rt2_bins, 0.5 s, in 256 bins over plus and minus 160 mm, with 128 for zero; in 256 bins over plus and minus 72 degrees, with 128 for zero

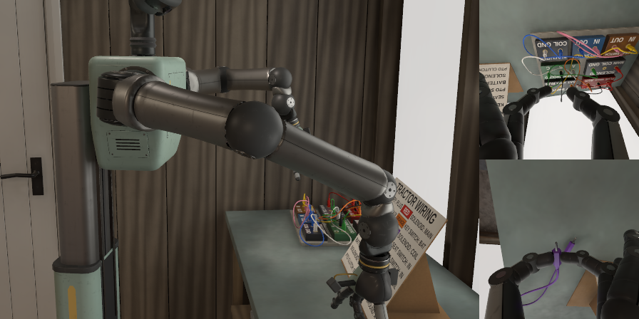R 593 -302 55, -3 12 -99, -40 91 12, 7, tips 0 -16 128, 23 94 136, 0 9 129, -23 92 138. L 488 398 248, 33 10 -94, 1 99 11, 22, tips 0 20 145, 23 -103 129, 0 -19 146, -23 -103 129. Base. Camera 409 -1328 606, -8 98 -19, 100 8 1

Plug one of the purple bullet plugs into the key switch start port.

0 126 170 193 142 115 170 255 128 130 128 128 120 132 128 125 127 128 120 133 144 67 144 128 131 71 212 128 128 128 128 128 128 128 128 128 128 128 128 128 128 128
